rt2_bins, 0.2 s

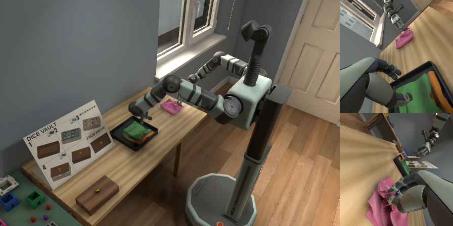R 516 -111 39, 11 35 -93, -9 94 34, 0, tips 14 35 103, 20 46 104, 4 45 104, -8 36 47. L 518 291 143, 3 -8 -100, -34 94 -9, 40, tips 13 -13 104, 20 -66 105, 5 -66 105, -9 -33 55. Base. Camera -263 1276 1194, 41 -67 -62, -82 -57 8

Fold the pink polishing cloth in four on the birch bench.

0 129 124 125 129 133 125 255 128 128 128 128 128 128 128 128 128 128 128 128 128 128 128 128 128 128 128 128 128 128 128 128 128 128 128 128 128 128 128 128 128 128
